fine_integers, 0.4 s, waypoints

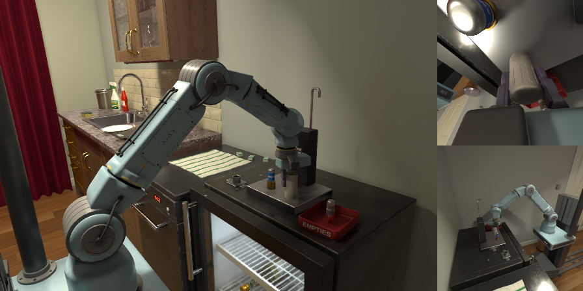R 638 -30 82, 0 -1 -100, 93 -36 0, 38. Base. Camera -49 -628 474, 56 78 -28, 80 -59 -4
63811,-3012,8172,25888,17761,-106,3767,0,0,0

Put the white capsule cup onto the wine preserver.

63699,-3325,13013,24231,19950,-113,2852,9,0,-1
